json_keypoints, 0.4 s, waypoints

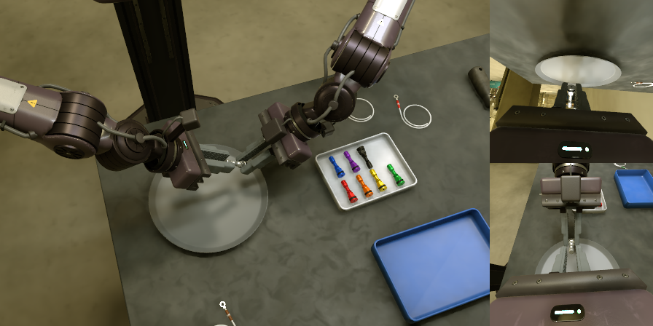R 446 32 100, -1 74 -67, 100 6 5, 17. L 446 75 69, 0 -76 -65, 100 0 0, 15. Base. Camera 837 -70 824, -45 17 -88, 32 95 1
{"right": {"points": [447.4, -56.2, 181.0, 427.7, 31.3, 99.3, 464.5, 33.5, 101.1]}, "left": {"points": [446.0, 166.2, 146.0, 463.1, 74.6, 68.5, 428.5, 74.5, 68.6]}, "base": [0.0, 0.0, 0.000]}

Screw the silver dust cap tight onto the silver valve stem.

{"right": {"points": [448.0, -55.3, 181.9, 437.2, 29.7, 97.3, 454.9, 36.2, 103.9]}, "left": {"points": [446.2, 166.4, 145.9, 455.9, 74.7, 68.4, 435.9, 74.7, 68.5]}, "base": [0.1, 0.0, 0.000]}
